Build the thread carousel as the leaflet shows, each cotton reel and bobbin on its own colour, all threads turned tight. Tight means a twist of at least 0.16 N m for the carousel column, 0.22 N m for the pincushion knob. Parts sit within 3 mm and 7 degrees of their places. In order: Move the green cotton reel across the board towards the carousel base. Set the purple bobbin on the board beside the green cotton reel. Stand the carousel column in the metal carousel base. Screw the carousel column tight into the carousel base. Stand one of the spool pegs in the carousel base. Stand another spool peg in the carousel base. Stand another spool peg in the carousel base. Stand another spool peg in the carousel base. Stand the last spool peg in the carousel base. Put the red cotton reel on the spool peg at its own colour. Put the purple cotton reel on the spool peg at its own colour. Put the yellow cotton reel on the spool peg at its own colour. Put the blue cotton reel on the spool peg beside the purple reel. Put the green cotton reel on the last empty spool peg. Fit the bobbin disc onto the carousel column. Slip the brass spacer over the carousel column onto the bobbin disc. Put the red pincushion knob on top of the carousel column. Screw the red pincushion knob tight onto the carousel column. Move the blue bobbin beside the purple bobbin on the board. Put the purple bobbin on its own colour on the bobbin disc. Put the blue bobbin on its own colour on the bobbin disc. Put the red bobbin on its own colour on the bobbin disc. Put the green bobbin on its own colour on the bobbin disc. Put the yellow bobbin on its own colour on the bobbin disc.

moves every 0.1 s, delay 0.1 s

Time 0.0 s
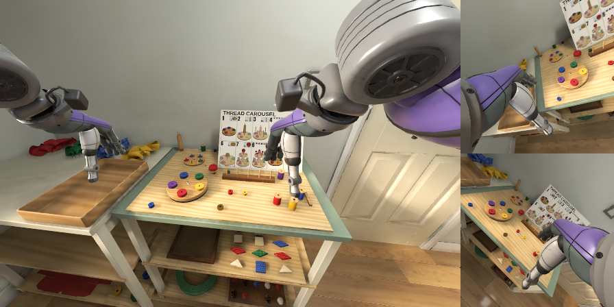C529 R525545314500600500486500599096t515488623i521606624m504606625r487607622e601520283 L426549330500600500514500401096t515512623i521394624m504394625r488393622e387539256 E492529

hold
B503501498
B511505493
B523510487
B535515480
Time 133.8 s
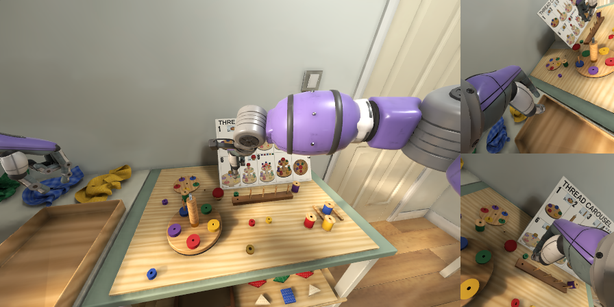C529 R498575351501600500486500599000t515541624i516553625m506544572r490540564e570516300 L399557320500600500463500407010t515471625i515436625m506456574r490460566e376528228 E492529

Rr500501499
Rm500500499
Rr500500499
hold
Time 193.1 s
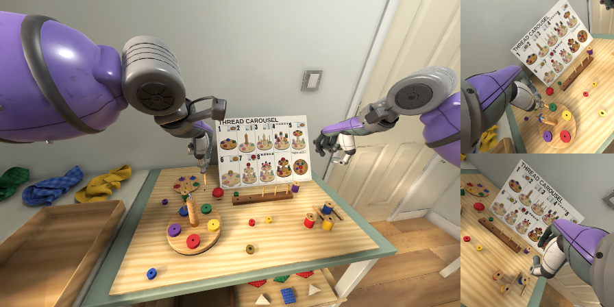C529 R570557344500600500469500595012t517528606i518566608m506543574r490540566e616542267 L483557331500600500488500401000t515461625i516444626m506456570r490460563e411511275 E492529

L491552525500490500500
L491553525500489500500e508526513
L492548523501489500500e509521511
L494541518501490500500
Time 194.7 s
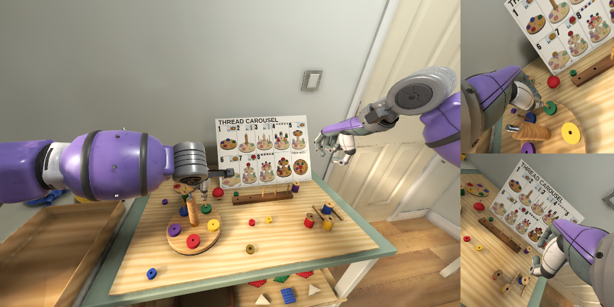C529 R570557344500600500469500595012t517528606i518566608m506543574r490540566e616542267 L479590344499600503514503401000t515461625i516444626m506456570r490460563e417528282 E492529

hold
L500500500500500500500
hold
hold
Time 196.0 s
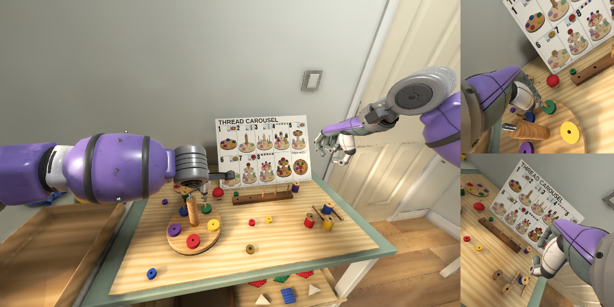C529 R570557344500600500469500595012t517528606i518566608m506543574r490540566e616542267 L479591343499600503515504401000t515460625i516444626m506456570r490460563e417528283 E492529

L499496498504500499500
L499496498504500499500e495497497
L499497498e497497498
Le499496499
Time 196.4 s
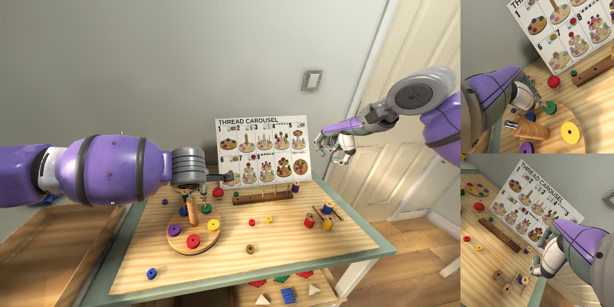C529 R570557344500600500469500595012t517528606i518566608m506543574r490540566e616542267 L479590343500600508515508401000t515460625i516443626m506456570r490460563e415528282 E492529

hold
hold
hold
L502500502
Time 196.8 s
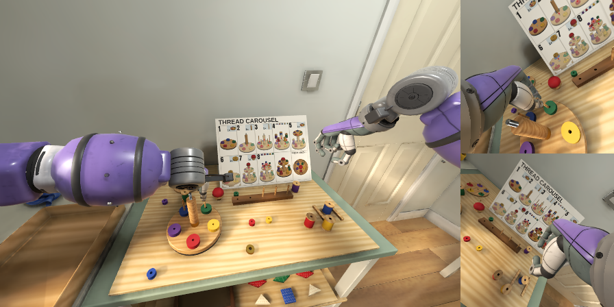C529 R570557344500600500469500595012t517528606i518566608m506543574r490540566e616542267 L479589343500600508515508401000t515460625i516443626m506456570r490460563e415527282 E492529

L502501503
L502502502
L500503500t501496499i501506498
hold
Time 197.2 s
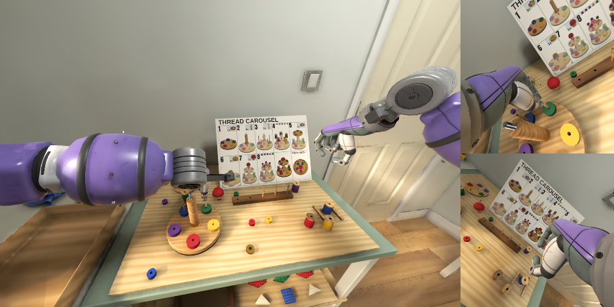C529 R570557344500600500469500595012t517528606i518566608m506543574r490540566e616542267 L479590343500600508515508401000t515460625i516444626m506456570r490460563e416528282 E492529

hold
hold
hold
L499501500
L499502500
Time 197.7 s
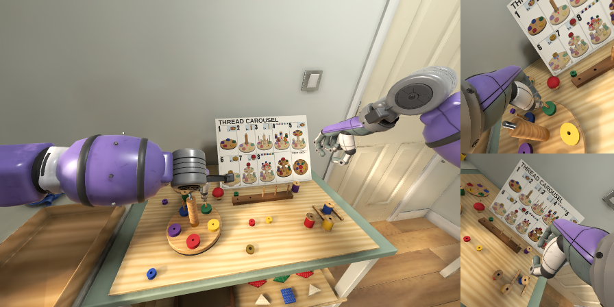C529 R570557344500600500469500595012t517528606i518566608m506543574r490540566e616542267 L479590343500600508515508401000t515461625i516444626m506456570r490460563e416528282 E492529

L500503500
hold
hold
hold
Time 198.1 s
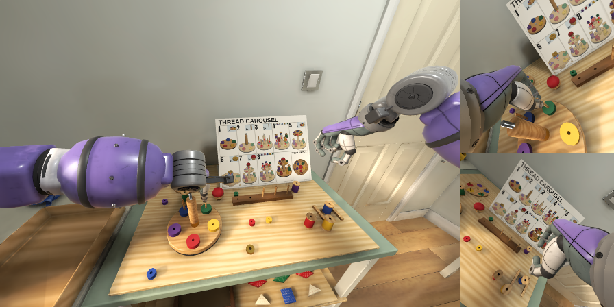C529 R570557344500600500469500595012t517528606i518566608m506543574r490540566e616542267 L479591343500600508515508401000t515461625i516444626m506456570r490460563e416528282 E492529

L500503500
L500506500
L500507500
L500506500
hold
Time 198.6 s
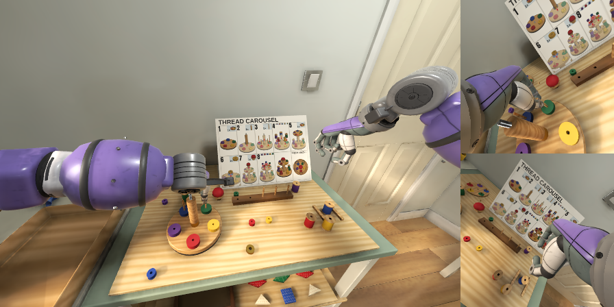C529 R570557344500600500469500595012t517528606i518566608m506543574r490540566e616542267 L479593343500600508515508401000t515461625i516444626m506456570r490460563e416530282 E492529

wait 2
Lt500498499i500503499
Lt500499500i500501500
Lt500501500i500499500
Lt500502500i500498500
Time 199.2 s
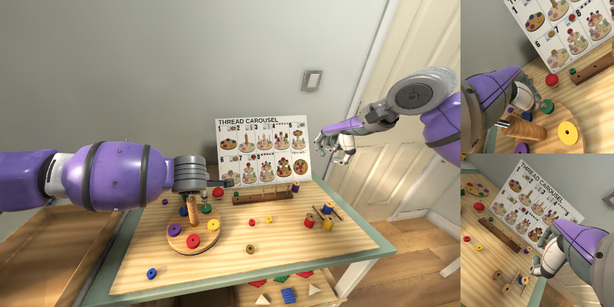C529 R570557344500600500469500595012t517528606i518566608m506543574r490540566e616542267 L479594343500600508515508401000t515462625i516443626m506456570r490460563e416530282 E492529

Lt500502500i500498500
Lt500503500i499497500
Lt500508500i499493500m500500502r500500501
Li499494499r500500502
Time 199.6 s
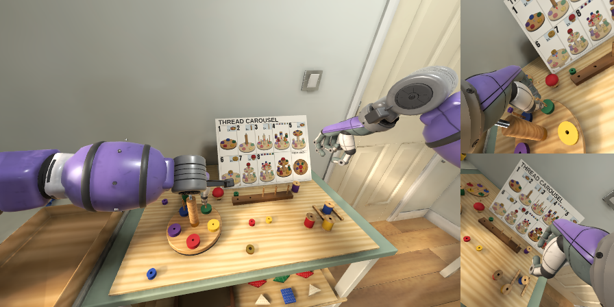C529 R570557344500600500469500595012t517528606i518566608m506543574r490540566e616542267 L479594343500600508515508401001t515465625i516441626m506456570r490460563e416530282 E492529

Lm500500502r500500503
Lm500500502
hold
hold
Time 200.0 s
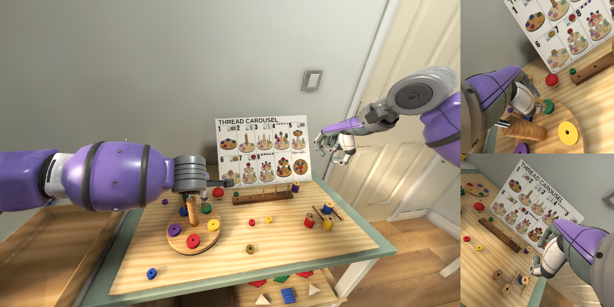C529 R570557344500600500469500595012t517528606i518566608m506543574r490540566e616542267 L479594343500600508515508401010t515471625i515436625m507456574r490460566e416530282 E492529

L500498500
L500493500m500500501
L500485500
L500476500
L500471499e498484497
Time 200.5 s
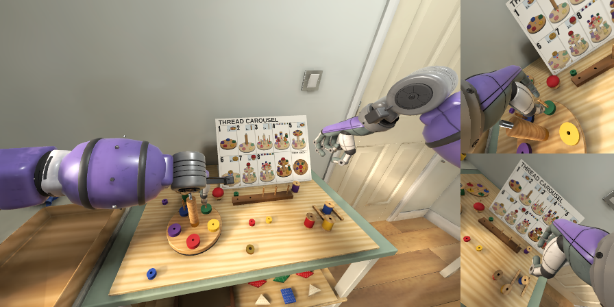C529 R570557344500600500469500595012t517528606i518566608m506543574r490540566e616542267 L479590343500600508515508401010t515471625i515435625m507456574r490460566e416527282 E492529

L500471499e499481496
L500476500
L500484500500500500500
L500491501
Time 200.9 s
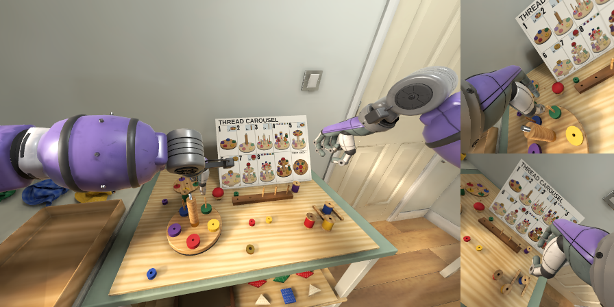C529 R570557344500600500469500595012t517528606i518566608m506543574r490540566e616542267 L479579343500600508515508401010t515471625i515435625m507456574r490460566e415522281 E492529

hold
hold
hold
B500499500
B500496500
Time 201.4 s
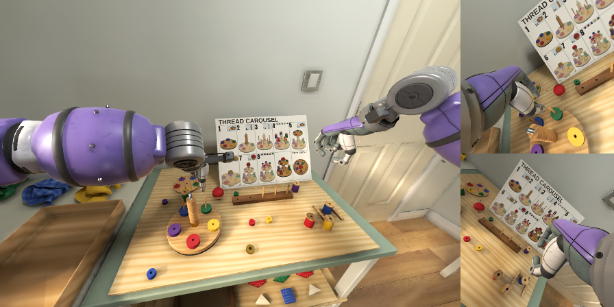C529 R570557344500600500469500595012t517528606i518566608m506543574r490540566e616542267 L479577343500600508515508401010t515471625i515435625m507456574r490460566e415521280 E492529

B500492500
B500488500
B500485500
B500481500
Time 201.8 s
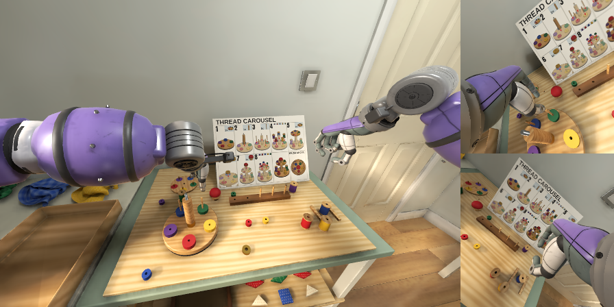C529 R570557344500600500469500595012t517528606i518566608m506543574r490540566e616542267 L479577343500600508515508401010t515471625i515435625m507456574r490460566e415521280 E492529

B500477500
L501500500 B500473500
B500470500
B500468501
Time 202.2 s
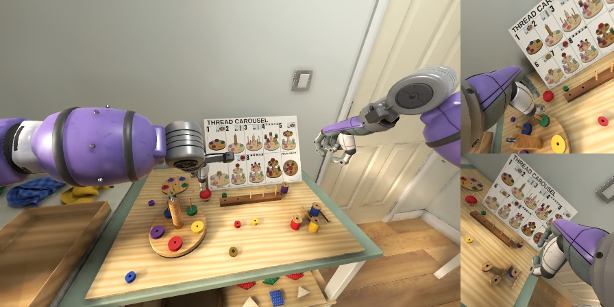C529 R570557344500600500469500595012t517528606i518566608m506543574r490540566e616542267 L479577343500600508515508401010t515471625i515435625m507456574r490460566e415521280 E492529

B500466501
B500464500
B500462500
B500462500
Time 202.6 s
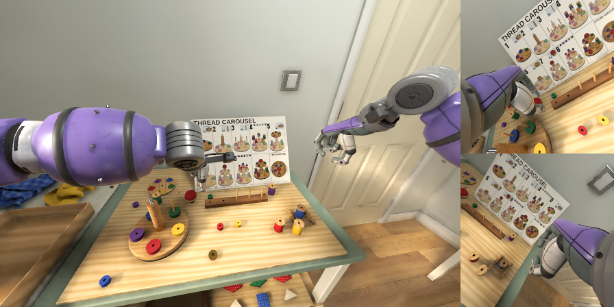C529 R570557344500600500469500595012t517528606i518566608m506543574r490540566e616542267 L479577343500600508515508401010t515471625i515435625m507456574r490460566e415521280 E492529

B500461500
B500461500
B500460501
B500461501
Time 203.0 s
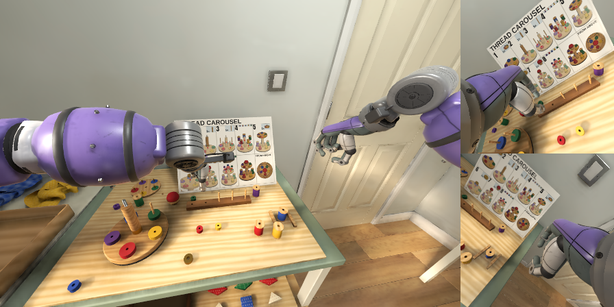C529 R570557344500600500469500595012t517528606i518566608m506543574r490540566e614542266 L479577343500600508515508401010t515471625i515435625m507456574r490460566e413521280 E492529

B500462500
B500464500
B500465500
B500468500
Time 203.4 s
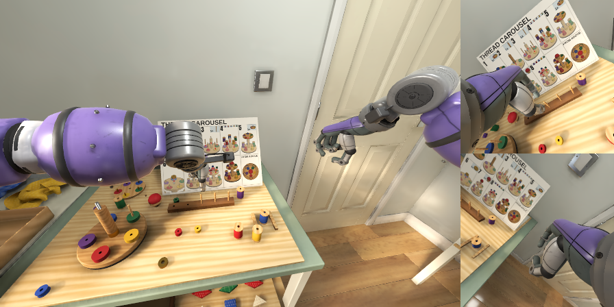C529 R570557344500600500469500595012t517528606i518566608m506543574r490540566e615542267 L479577343500600508515508401010t515471625i515435625m507456574r490460566e415521280 E492529

B500470500
B500474501
B500477501
B500480500
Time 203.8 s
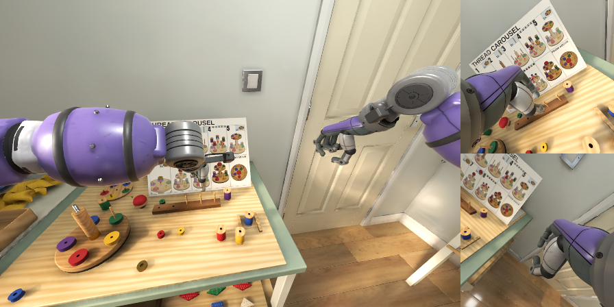C529 R570557344500600500469500595012t517528606i518566608m506543574r490540566e616542267 L479577343500600508515508401010t515471625i515435625m507456574r490460566e415521280 E492529

B500484500
B500488500
B500491500
hold
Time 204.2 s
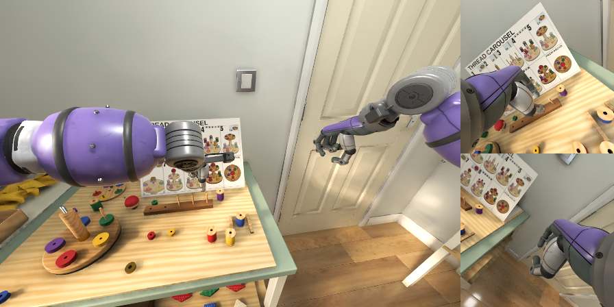C529 R570557344500600500469500595012t517528606i518566608m506543574r490540566e616542267 L479577343500600508515508401010t515471625i515435625m507456574r490460566e415521280 E492529

hold
hold
hold
hold
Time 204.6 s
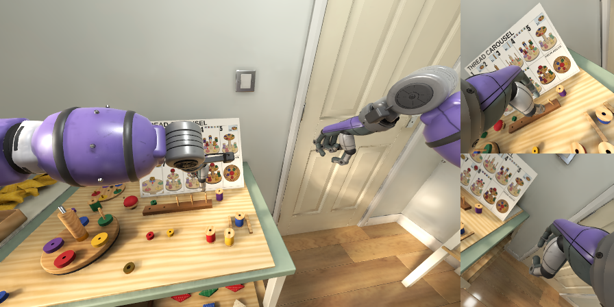C529 R570557344500600500469500595012t517528606i518566608m506543574r490540566e616542267 L479577343500600508515508401010t515471625i515435625m507456574r490460566e416521280 E492529

hold
E510505
E535518
E567535
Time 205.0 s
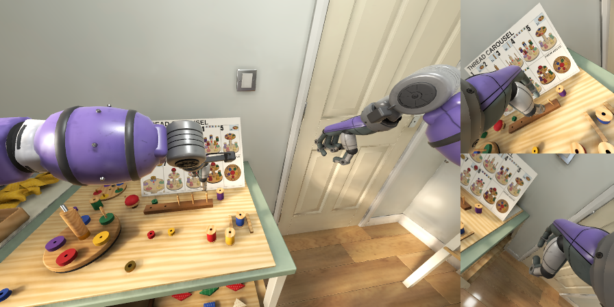C530 R574557342500600500473500596012t517528606i518566608m506543574r490540566e617541262 L484577344500600508511508401010t515471625i515435625m507456574r490460566e418520284 E494530

E591547
E596550
E579541
hold
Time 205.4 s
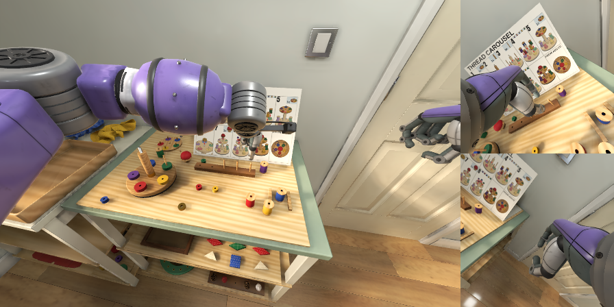C540 R607553312500600500506500600012t517528606i518566608m506543574r490540566e622538223 L523573344503600507478508403010t515471625i515435625m507456574r490460566e440517309 E513540

hold
hold
hold
hold
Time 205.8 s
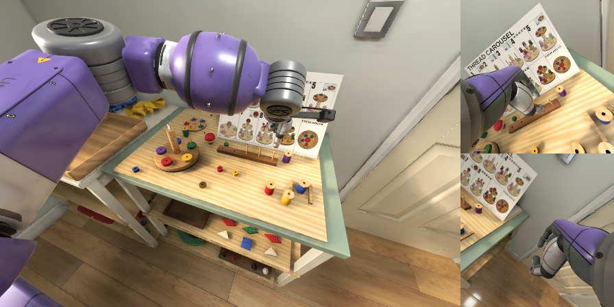C543 R616552299500600500518500598012t517528606i518566608m506543574r490540566e620536209 L536572341504600507466508406010t515471625i515435625m507456574r490460566e450515316 E520543

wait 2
L497502503t500497499
L493504506499500500500t501492498i501505499m500500499r500500499
L488506512498500501500t500498500i500502500m499500500r500500501
L483508517t501496499i501504499m500500499r500500499
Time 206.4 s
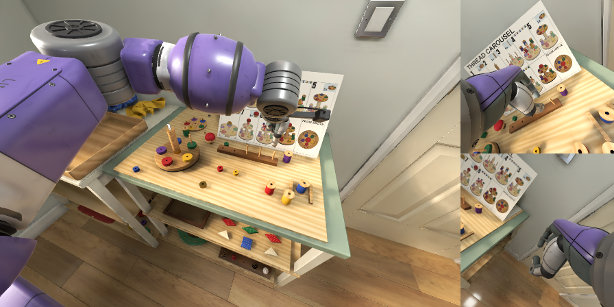C543 R616552299500600500518500598012t517528606i518566608m506543574r490540566e620536209 L533573344503600506466507406004t515466624i516438625m506456574r490460566e448517316 E520543

L476512523498500501500t501489497i502510497m500500497r500500497
L471515527498500501500t500502500i500499500m500500501r500500501e478508499
L470515528498500501500i499496502m500500501r500500502e479506499
L472515526498500501500t499508502m500500502r500500502
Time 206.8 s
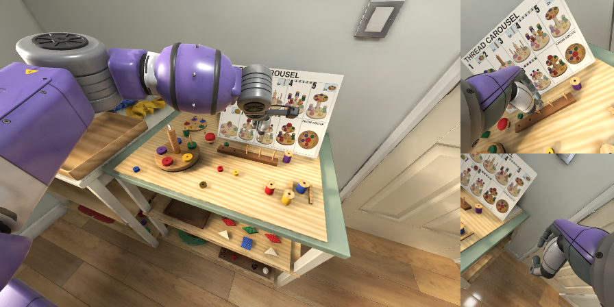C543 R616552299500600500518500598012t517528606i518566608m506543574r490540566e620536209 L522579354502600503466503406002t515465623i516439625m506456574r490460566e439520316 E520543

L480517519498500502500
L488518512
L495515505499500501500
L498510501
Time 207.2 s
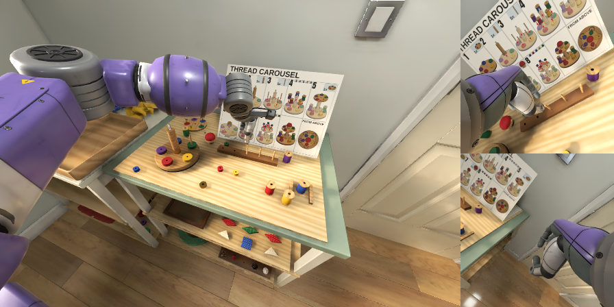C543 R616552299500600500518500598012t517528606i518566608m506543574r490540566e620536209 L516585360500600501466501406007t515469624i516438626m506456574r490460566e436523315 E520543

hold
hold
hold
L501505500
L501510499
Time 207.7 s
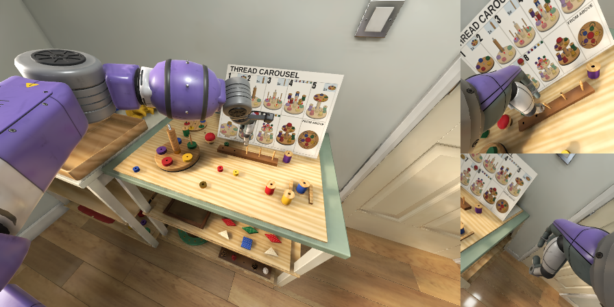C543 R616552299500600500518500598012t517528606i518566608m506543574r490540566e620536209 L516587360500600500466500406007t515469624i516438626m506456574r490460566e436525316 E520543

L501515499499500500500
L501515499
L500512499
L500507499
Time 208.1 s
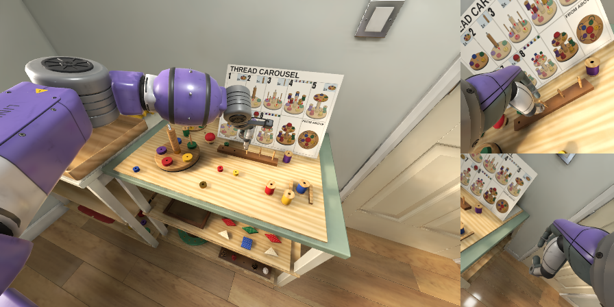C543 R616552299500600500518500598012t517528606i518566608m506543574r490540566e620536209 L516593360500600499466499406007t515469624i516438626m506456574r490460566e437528316 E520543

hold
hold
hold
Lt500494500i500506500
hold
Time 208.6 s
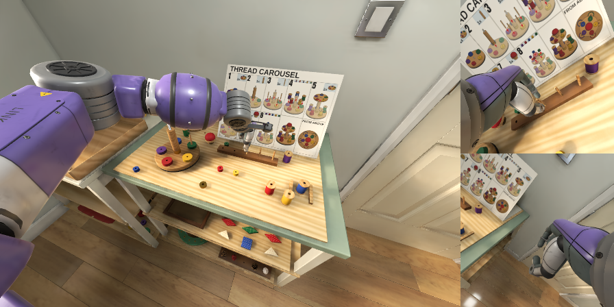C543 R616552299500600500518500598012t517528606i518566608m506543574r490540566e620536209 L516594359500600499466499406006t515469624i516438626m506456574r490460566e437528316 E520543

Lt500494500i501507500
Lt500495500i501507500
Lt500495500i501506499
Lt501497499i501505498m500500499r500500499
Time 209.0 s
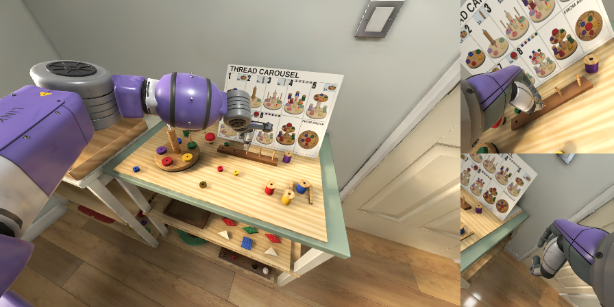C543 R616552299500600500518500598012t517528606i518566608m506543574r490540566e620536209 L516594359500600499466499406000t515463625i516445627m506456574r490460566e437528316 E520543

Lm500500498r500500498
Li500501499m500500497r500500497
hold
hold
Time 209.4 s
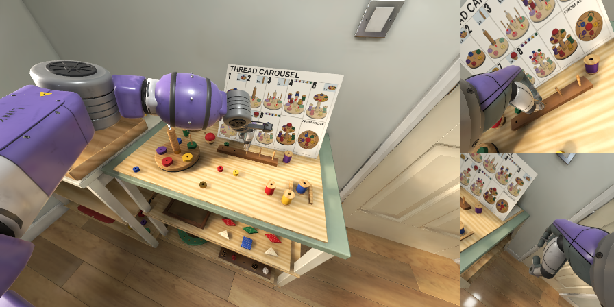C543 R616552299500600500518500598012t517528606i518566608m506543574r490540566e620536209 L516594359500600499466499406000t515465625i517448626m506456572r490460564e437528316 E520543

L501499501e501496500
L502497503
L501494502
L500493501
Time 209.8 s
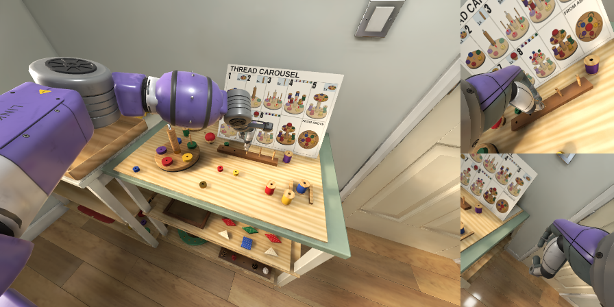C543 R616551299500600500518500598012t517528606i518566608m506543574r490540566e620536209 L517593360500600499466499406000t515465625i517448626m506456571r490460563e437527316 E520543

L499492500
L500491500
L500490500
L500490500
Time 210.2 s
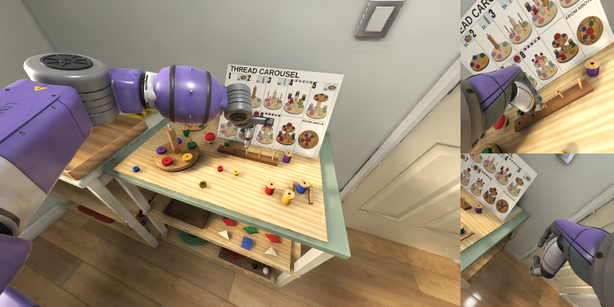C543 R616551299500600500518500598012t517528606i518566608m506543574r490540566e620536209 L517589360500600499466499406000t515465625i517448626m506456571r490460563e437525316 E520543

L500494500
hold
hold
L500495500
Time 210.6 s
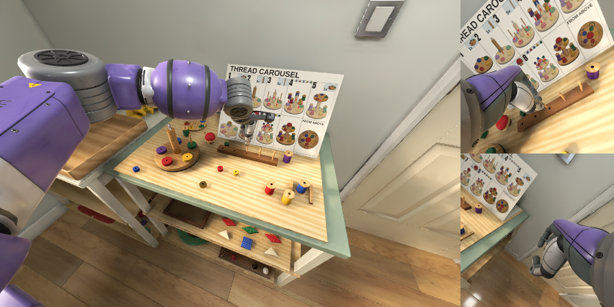C543 R616551299500600500518500598012t517528606i518566608m506543574r490540566e620536209 L517587360500600499466499406000t515465625i517448626m506456571r490460563e437524316 E520543

L500487501
L497477503
Re500500500 L493469506e494484497
L486466510e489483495
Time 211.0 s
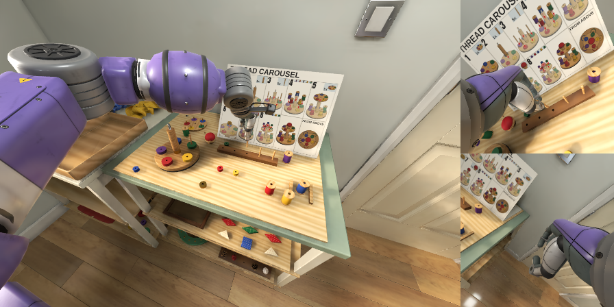C543 R616551299500600500518500598012t517528606i518566608m506543574r490540566e620536209 L515579361500600500466500406000t515465625i517448626m506456571r490460563e435520315 E520543

L479467515e486485494
L472471518
L467476518
L463481517
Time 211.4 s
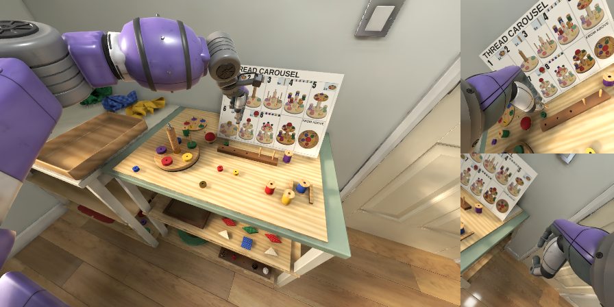C543 R616551299500600500518500598012t517528606i518566608m506543574r490540566e620536209 L504566368500600499466499406000t515465625i517448626m506456571r490460563e428516312 E520543

L460485516
L458488513e475497489
L457491510
L456493507
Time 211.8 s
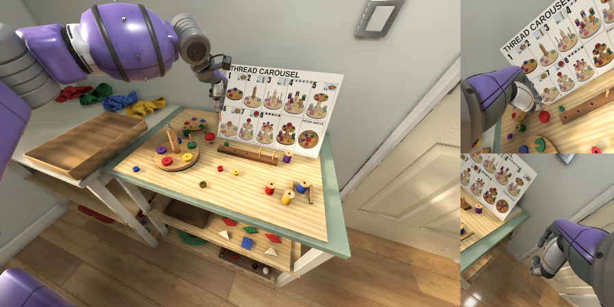C543 R616551299500600500518500598012t517528606i518566608m506543574r490540566e620536209 L487561374500600500466500406000t515465625i517448626m506456571r490460563e417516307 E520543

L455497504
L455499501
L455501498
L456503495
